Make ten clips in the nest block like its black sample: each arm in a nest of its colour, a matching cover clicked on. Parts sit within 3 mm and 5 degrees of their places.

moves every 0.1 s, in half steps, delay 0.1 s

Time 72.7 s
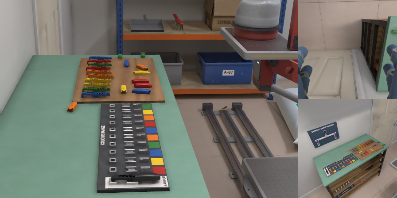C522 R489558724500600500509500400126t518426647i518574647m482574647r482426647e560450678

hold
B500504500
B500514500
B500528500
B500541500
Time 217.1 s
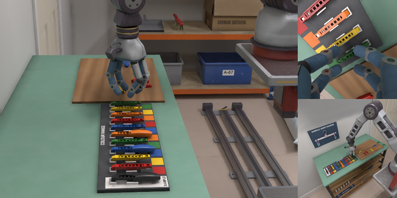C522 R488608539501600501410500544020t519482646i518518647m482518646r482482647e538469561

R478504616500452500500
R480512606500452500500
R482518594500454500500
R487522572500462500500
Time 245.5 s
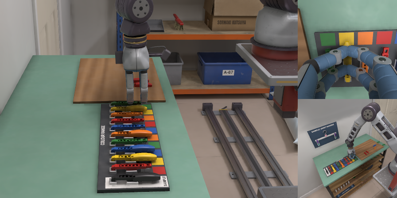C522 R495612530504600500508500400000t519497644i518505645m482503645r482495644e538471556

R500478545501522502500t500486501i500511501m500513501r500489501
R501484569501526502500t500485502i500515502m500516502r500485502
R499490592499530503500
R500496607500532500500r500493501
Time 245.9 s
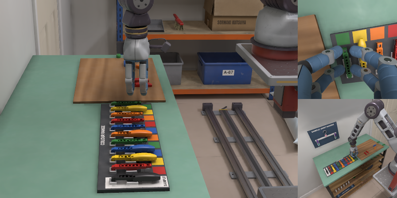C522 R495609541503600500492500400016t519483646i518515646m482515646r482485646e540467562

R502498615500532500500t500499500m500502500
R502500615500530500500i500501500
R500500616501530502500t500501500
R500500616503530501500i500499500
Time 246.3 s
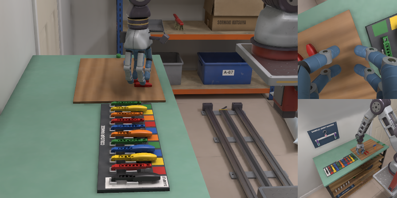C522 R495608564502600498470499404023t519481646i518519647m482519646r482481646e539463575

R500500616503530501500r500501500
R500500616501532502500m500499501
R500500616501532502500t500501500m500499500
R500500616503532501500
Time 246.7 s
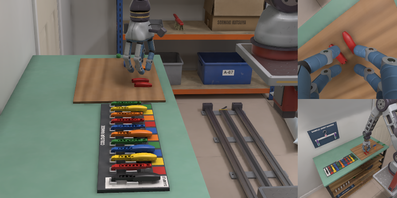C522 R495608588501600498450499413021t519481646i518518647m482519647r482481646e539462589

R499504614503530501500
R500506612503530501500r500500501
R501512605503530501500
R501518591503530501500
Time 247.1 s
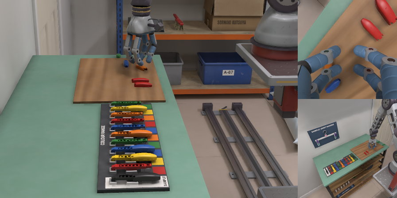C522 R495609611500600499433500426020t519482646i518518647m482518646r482481647e539462603

R498522568503524501500
R500520545500518500500
R499512521500510500500
hold
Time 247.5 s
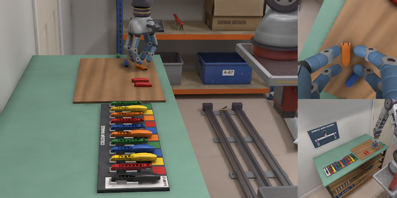C522 R495613624500600499422500438020t519482646i518518647m482518646r482481647e537465612

R500500500
hold
R500502500
R499510498
R499520498500502500500
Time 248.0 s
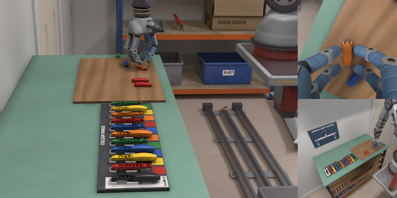C522 R495613624500600500421500438020t519482646i518518647m482518646r482481647e536466613

R500522500
R500520500
R500516500
R498514501
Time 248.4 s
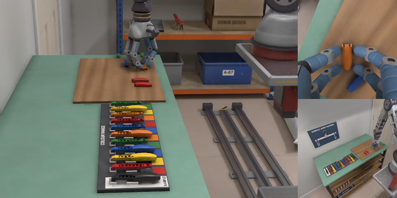C522 R495617624500600500421500439020t519482646i518518647m482518646r482481647e534469614

R500508500
R500504500
hold
hold
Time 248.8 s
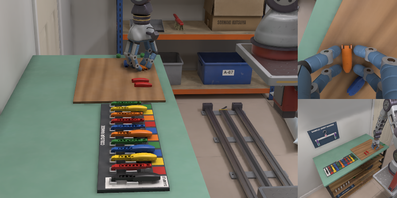C522 R495619624500600500421500439020t519482646i518518647m482518646r482482647e532470614

hold
hold
Rr500501500
hold
hold
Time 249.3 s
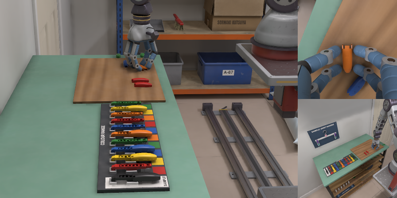C522 R495619624500600500421500439020t519482646i518518647m482518646r482482647e532470614

hold
hold
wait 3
Rr500500499
hold
